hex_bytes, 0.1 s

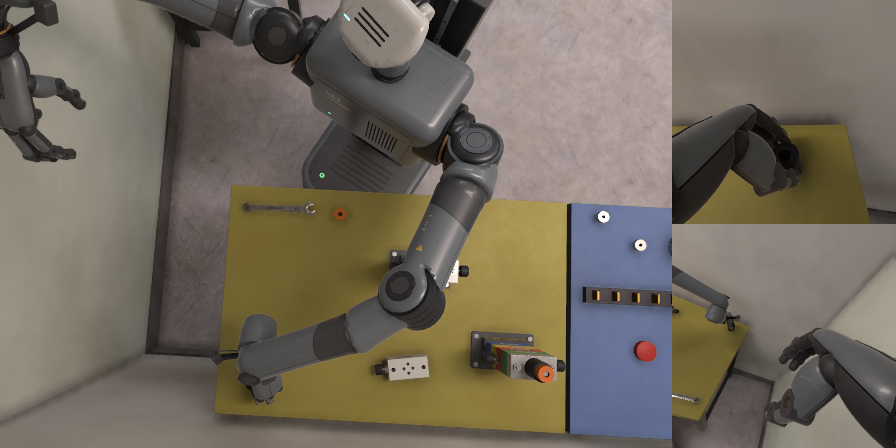R -404 654 207, 17 98 -4, -25 0 -97, 61, tips 17 8 124, 27 85 125, 6 86 124, -13 40 66. L -197 1091 -278, -35 92 -16, -42 0 91, 32, tips 17 -22 123, 26 -71 125, 6 -72 124, -13 -40 59. Base. Camera 1126, 0 100 9, 100 0 0

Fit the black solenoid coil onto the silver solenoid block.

8008008008008008005EB800800800800800800800800800800800800800800800800800800D1480C7F47F48008008008008008007FF7F37F4800800800
